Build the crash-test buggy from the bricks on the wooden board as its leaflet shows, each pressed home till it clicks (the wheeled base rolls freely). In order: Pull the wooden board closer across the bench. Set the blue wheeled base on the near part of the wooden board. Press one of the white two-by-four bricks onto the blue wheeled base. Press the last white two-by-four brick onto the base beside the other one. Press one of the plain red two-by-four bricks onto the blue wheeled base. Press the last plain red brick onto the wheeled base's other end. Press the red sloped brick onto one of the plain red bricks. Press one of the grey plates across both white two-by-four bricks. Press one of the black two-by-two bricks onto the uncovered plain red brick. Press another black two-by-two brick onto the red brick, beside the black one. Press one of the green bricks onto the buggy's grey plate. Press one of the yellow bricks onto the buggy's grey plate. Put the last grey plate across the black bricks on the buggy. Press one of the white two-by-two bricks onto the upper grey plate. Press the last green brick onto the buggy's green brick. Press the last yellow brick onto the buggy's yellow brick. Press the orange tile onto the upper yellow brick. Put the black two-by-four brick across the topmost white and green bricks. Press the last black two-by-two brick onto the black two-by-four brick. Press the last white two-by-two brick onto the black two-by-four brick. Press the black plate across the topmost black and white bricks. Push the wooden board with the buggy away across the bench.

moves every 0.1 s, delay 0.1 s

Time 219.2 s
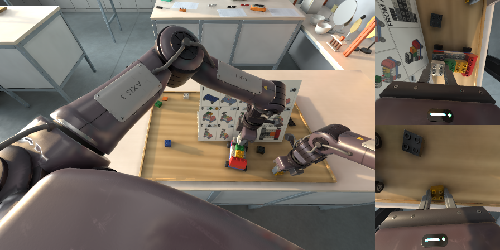C557 R599668297500600500599500513031e620554241 L558649326500600500475500403030e492544315 E524556

hold
hold
hold
hold
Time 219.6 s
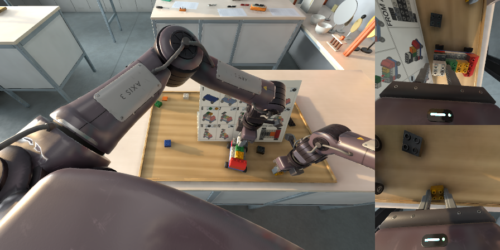C557 R599668297500600500599500513031e620554240 L558649325500600500475500403041e492544315 E524556

hold
L498488500
L496477500500500500506
L483477499500497500500
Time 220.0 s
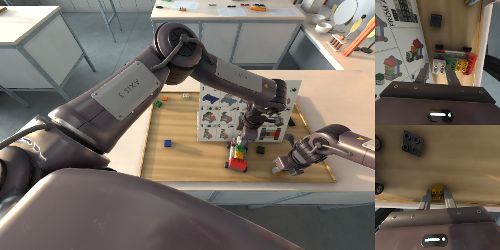C557 R599668297500600500599500513031e620554240 L558646326500600500475500403041e491543315 E524556

L469483499500493500500
R499500499500500500500 L456493500500490500500
L450501500499488500500
L448505500499487500500
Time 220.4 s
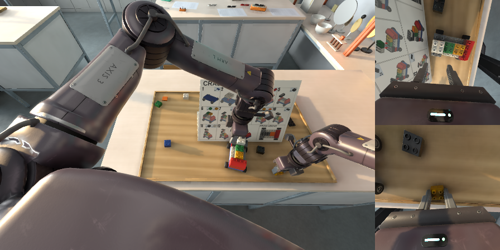C557 R599668297500600500599500513031e620554240 L543641325500600500487500401047e479537321 E524556

L448506499500487500500
L449506499500488501500
L449505500500487501500e458500505
L449505504500486500500e456500502
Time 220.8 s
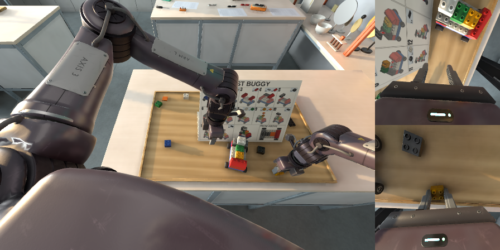C557 R599667296500600500599500513031e620554240 L521643325500600500506500400047e459537327 E524556

L449506507500486500500e455503500
L450506513499485500500e457503497
L452507518499484500500
L455507523500485500500
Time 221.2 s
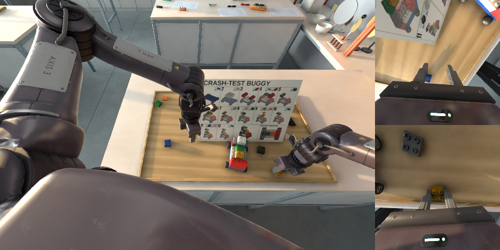C557 R600667296500600500599500513031e620553239 L500645330501600500529500404047e438537327 E524556

L458506527500485501500e466510492
L461506532500485501500e473514493
L464507535500486500500
L468507538501487500500
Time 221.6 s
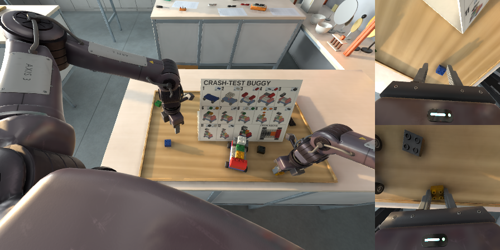C557 R600667296500600500599500513031e621554239 L482648343500600499550500413047e422541323 E524556

L471506541501487500500
L474505543500488501500
L476505543500488501500
L479505545501488500500
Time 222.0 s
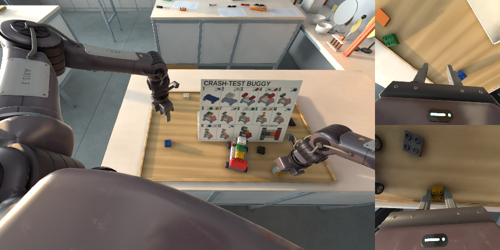C557 R600667296500600500599500513031e621554239 L469652362500600499566500425047e418544322 E524556

L481505545501489500500e518512508
L482504545500488500500e524517510
L483504543500488500500e531515510
L485504538501490500500e533513509
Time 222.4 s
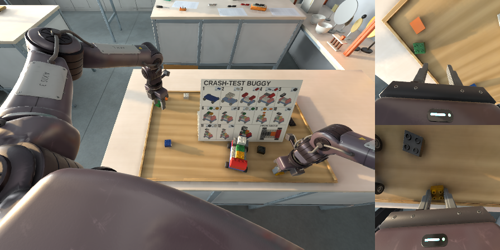C557 R600667296500600500599500513031e621553239 L461654382500600499579499438047e425549325 E524556

L488502531501492500500e533516507
L491501521501494501500
L494500513501496501500
L497500505
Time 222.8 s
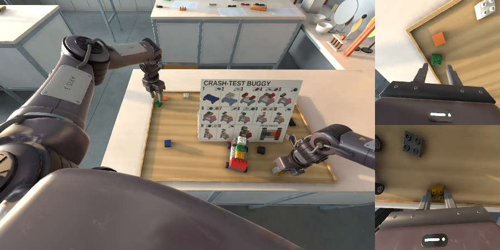C557 R600667296500600500599500513031e621553239 L456655395500600499585500447047e437554327 E524556

hold
hold
hold
hold
L501498497
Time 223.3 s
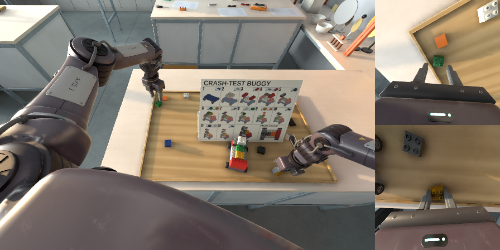C557 R600667296500600500599500513031e621553239 L456656396500600500585500448047e439555328 E524556

L501498496
hold
L500499497
hold
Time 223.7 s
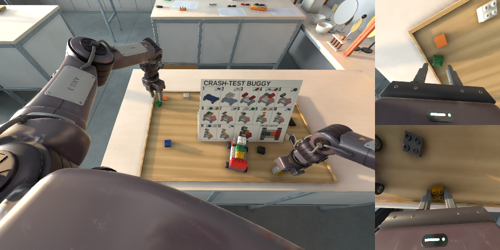C557 R600667296500600500599500513031e621553239 L456655395500600500585500448047e439555328 E524556

hold
L500507497
L501516497
L501519497
L500517498
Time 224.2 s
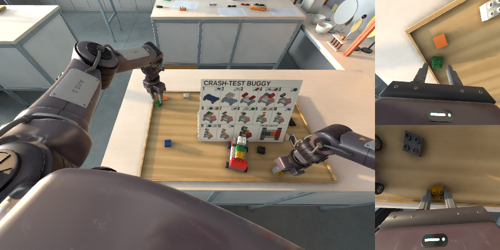C557 R600667296500600500599500513031e621553239 L456660395500600500585500448047e440558328 E524556

L499514498
L500510497500500499471
L500506497
hold
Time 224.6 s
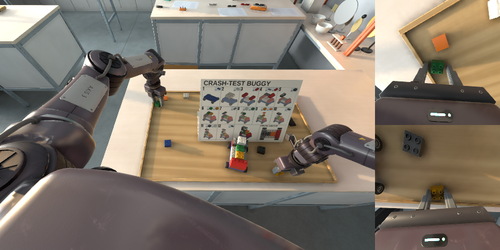C557 R599667296500600500599500513031e621553239 L456666395500600499585499448047e444563327 E524556

L500500497
hold
hold
hold
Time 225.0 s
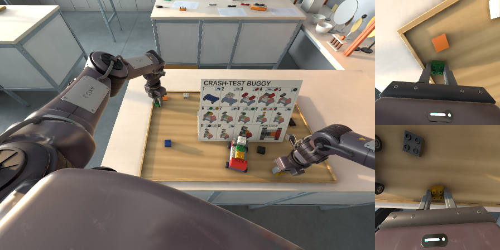C557 R600667296500600500599500513031e621553239 L456667395500600500585499448031e445564327 E524556

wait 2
L499487497
L500476496
L504470488500499500500
L510468479
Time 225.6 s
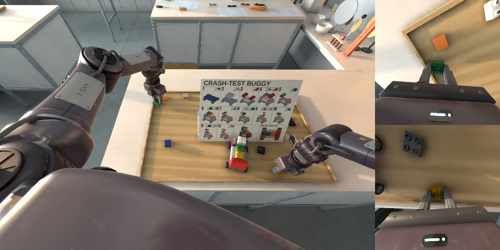C557 R600667296500600500599500513031e621553239 L456662395500600500585500448030e441560327 E524556

L517470469500498500500
L523475460500497500500
L525477456499497500500
L525478456499497500500
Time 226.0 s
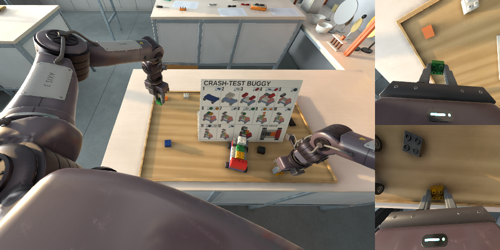C557 R600667296500600500599500513031e621553239 L464649383500600501587500451030e426549325 E524556

L525479456499497500500e492489496
L526479456499497500500
L527480457499497500500
L529481458499497500500e508489502
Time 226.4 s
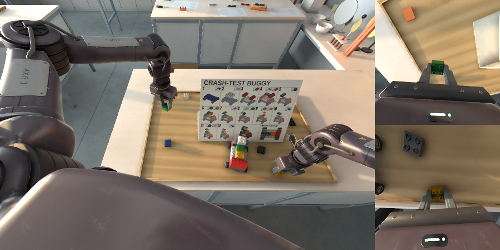C557 R600667296500600500599500513031e621553239 L475640365500600500589500455030e419544322 E524556

L532483460499497500500e513486504
L535484461500497500500e522484506
L537488463500496500500e528485507
L540490466500496500500e531489508
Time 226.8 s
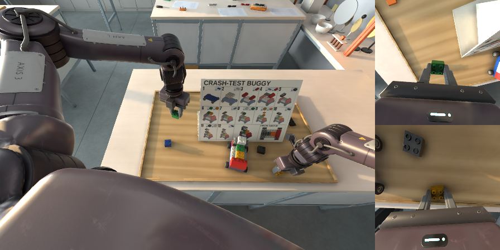C557 R600667296500600500599500513031e621553239 L489632347500600500591500459030e423538323 E524556

L543493468499497500500e539491508
L545496471499497500500e544491507
L546499475500497500500e547495505
L548502477500497500500e549500503
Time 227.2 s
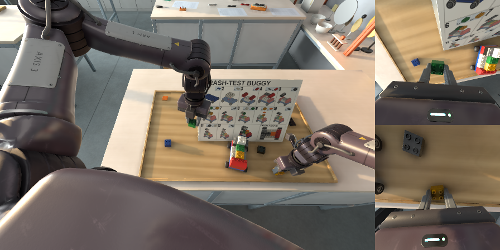C557 R600667296500600500599500513031e620553239 L507629334500600500593500464030e439533326 E524556

L549505480500497499500
L549506483500497499500
L549506484500497500500
L549506485500497500500
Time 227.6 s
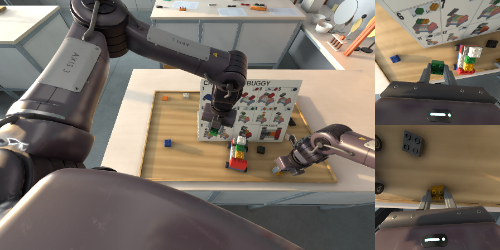C557 R599667296500600500599500513031e620553239 L529631325500600500595500468030e460535327 E524556

L546507485500497499500
L542506486500497499500
L532508490501498499500
L522511492501498499500
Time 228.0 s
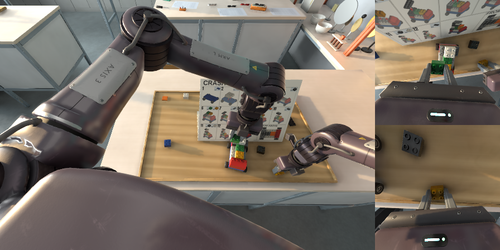C557 R599667296500600500599500513031e620553239 L550634319499600499596501473030e480540321 E524556

L512512496
L504510498
L499505499
L498501500
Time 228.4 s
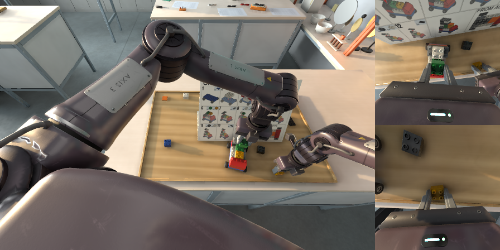C557 R599667296500600500599500513031e620553240 L556640317500600500597500475030e487543318 E524556

hold
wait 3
L498499500
L497500501
hold
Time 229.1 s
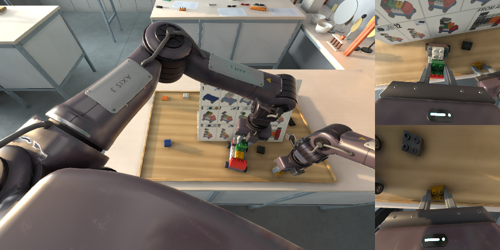C557 R599667296500600500599500513031e620553240 L556640317500600500597500475030e487544318 E524556

hold
hold
L498503497500499500500
L497506495
L497508496
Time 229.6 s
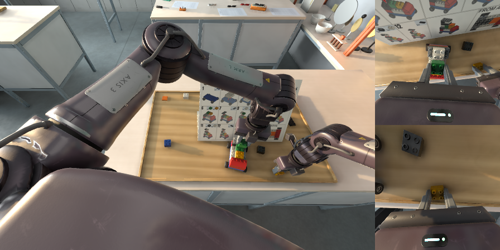C557 R599667296500600500599500513031e620553240 L556641317500600500597500475030e487544318 E524556

L497509499
L498508500
L499505500
L499502499
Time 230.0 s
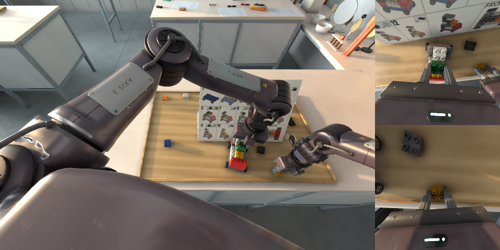C557 R599667296500600500599500513031e620553239 L556645317500600500597500475030e487546318 E524556

hold
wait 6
L499499499
L499500499
L499501500
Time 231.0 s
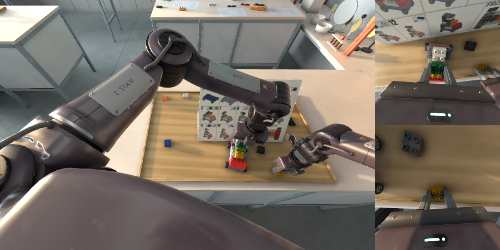C557 R599667296500600500599500513031e620553240 L556645316500600500597500475030e487547318 E524556

L499501501
L499501501
hold
L498502500
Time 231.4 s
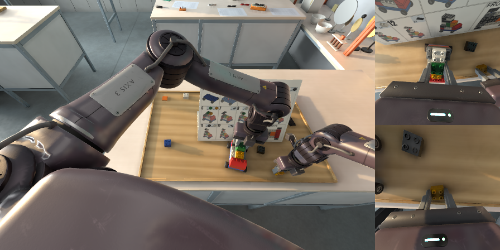C557 R599667296500600500599500513031e620553240 L556646317500600500597500475030e488547318 E524556

L498505500
L498507500e504502498
L498509499
L498510499
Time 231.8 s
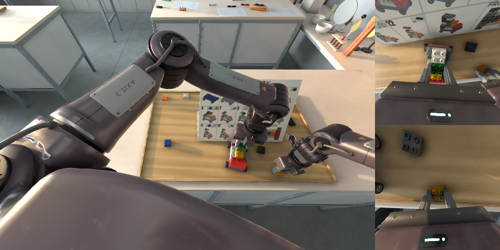C557 R599667297500600500599500513031e620553240 L556647317500600500597500475030e488547318 E524556

hold
hold
hold
L498509499
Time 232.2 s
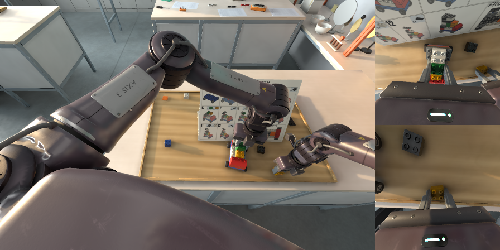C557 R600667297500600500599500513031e620554241 L557648318500600501597500476030e489548318 E524556

hold
hold
L498505498
L498502499499500500511
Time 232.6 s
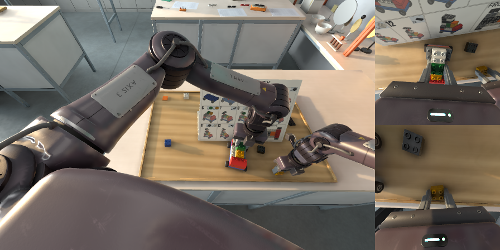C557 R600667297500600500599500513031e620554241 L557648318500600501597500476030e489548318 E524556

L498500499
R499500500
hold
L498499499500500500500
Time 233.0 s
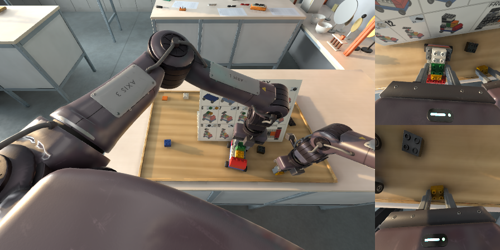C557 R599667297500600500599500513031e620553240 L556648317500600500597500476041e488547318 E524556

hold
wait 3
R498490499 L498488500
R497479499 L495478501500499500500
R492470501500501500500 L484476505500496500500
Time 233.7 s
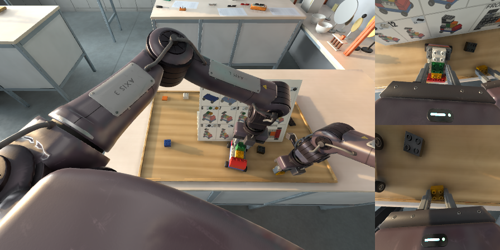C557 R599664296500600500599500513031e620553239 L556644317500600500597500476041e487546318 E524556

R485466503500503500500e499485503 L472479509500492500500e489496505
R473467507500506500500e495486511 L462485514500488500500e465491515
R462470511499509500500 L455491517500486499500e458493516
R457473512499509500500 L452495519500486500500e458495513
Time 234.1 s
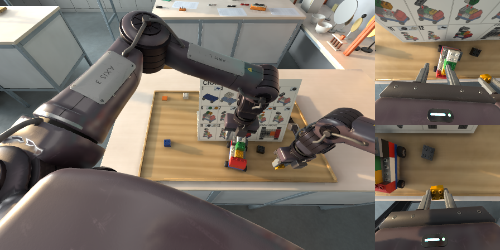C557 R590650299499600501600501506031e620547239 L543637323500600500599500490041e476541323 E524556

R457474512500508500500 L453495519499486500500e460489508
R457475511500508500500 L454495518500486500500e460487505
R457478511500509500500 L455495516500486500500e460493503
R457484511500510500500e478493529 L455495516500486501500
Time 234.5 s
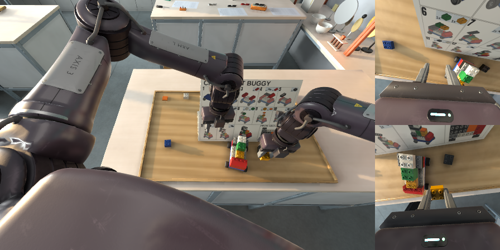C557 R572639304500600500600500493031e615543248 L523635331500600500599500511041e457537327 E524556

R460491510500510500500e476490528 L456495517500486501500
R467499509500509500500e480496523 L462495515500488500500
R476506506500507501500e485504517 L469497511500491500500
R487510502500505501500 L479498507500494500500
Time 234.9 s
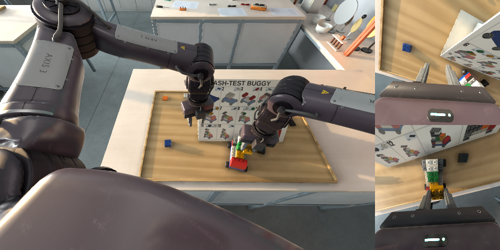C557 R557637309500600500598500478031e607540259 L506633338500600500595500530041e440535327 E524556

R496510500 L488498504500496500500
R501506499501501500500 L495498501
R501501498
hold
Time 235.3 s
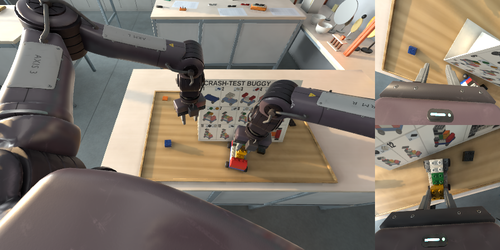C557 R554640309500600500597500475031e604542262 L501632340500600500594500535041e433536326 E524556

hold
hold
hold
L501499498
R501500498 L502499498
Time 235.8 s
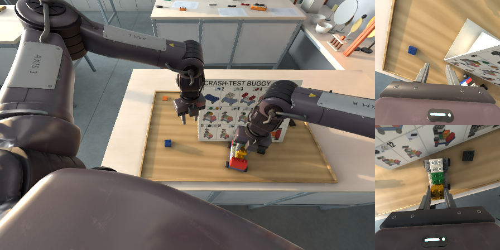C557 R554640309500600500597500475031e604542262 L501632340500600500594500535041e434536326 E524556

hold
hold
R500499499
hold
R501501498
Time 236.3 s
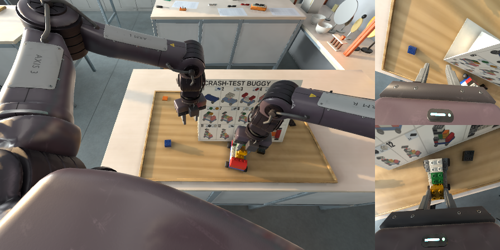C557 R555640309500600500597500475031e604542262 L502632340500600500594500535041e434536326 E524556

R502505496
R502508496
R501509497
R500508498
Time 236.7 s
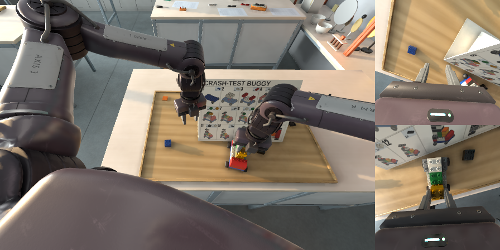C557 R555643308500600500597500475031e605544262 L502632340500600500594500535041e434536326 E524556

R500506499
R500504499
hold
hold
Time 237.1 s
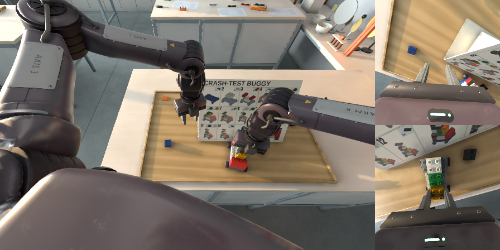C557 R555646308500600500597500475031e604545262 L502632340500600500594500535041e434536326 E524556

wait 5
R499500500
R499501501500499500500
hold
R500501500
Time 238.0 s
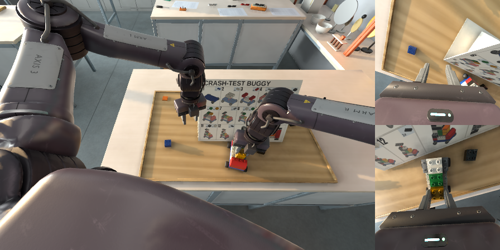C557 R555646309500600500597500476031e604546262 L502632340500600500594500535041e434536326 E524556

R500502500
R500502499
R500504498
R500507498
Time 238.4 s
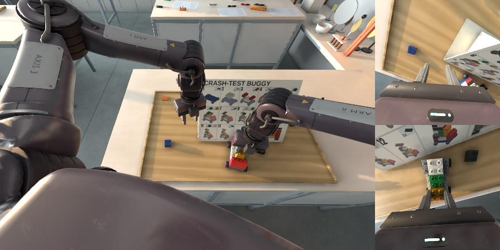C557 R555647309500600500597500476031e604546263 L502632340500600500594500535041e434536326 E524556

R500510498
R500512498
R500513497
R500511497
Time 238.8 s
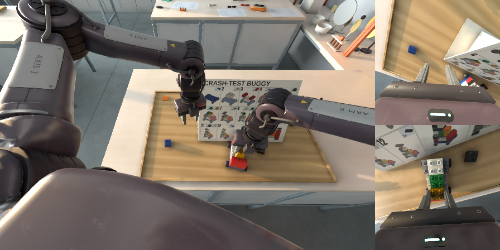C557 R555647311500600501597500476032e604547264 L502632340500600500594500535041e435536327 E524556

hold
hold
hold
R500505497
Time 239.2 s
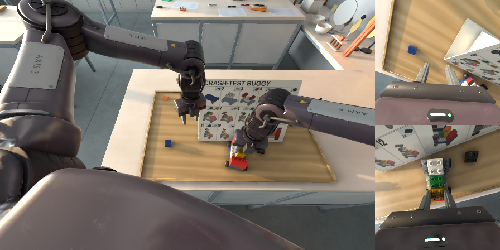C557 R555648311500600501597500476031e604547264 L502632340500600500594500535041e435536326 E524556

R500501498499500501511
R500500499
hold
R499500498
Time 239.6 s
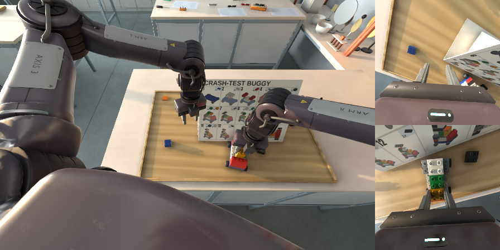C557 R555647310500600500597500476031e603547263 L502632340500600500594500535041e434536326 E524556

hold
hold
hold
L500500499
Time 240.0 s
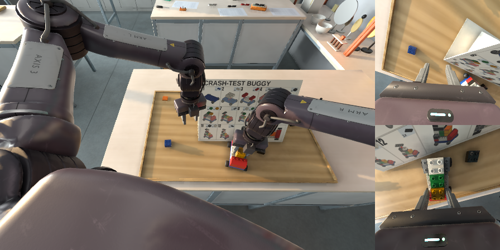C557 R555648310499600500597500476042e603547263 L502632340500600500594500535041e434536326 E524556

hold
hold
R500499498
hold
R500498498
R501497497500500500477
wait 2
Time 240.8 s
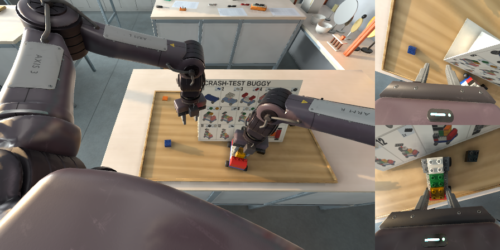C557 R555647309499600500597500476042e604547263 L502632340500600500594500535041e434536326 E524556

hold
hold
hold
R500498498
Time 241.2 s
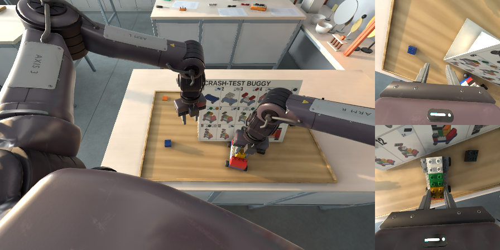C557 R555647309499600500597500476031e604547263 L502632340500600500594500535041e434536326 E524556

R500497498
R500497499
R500497499
hold
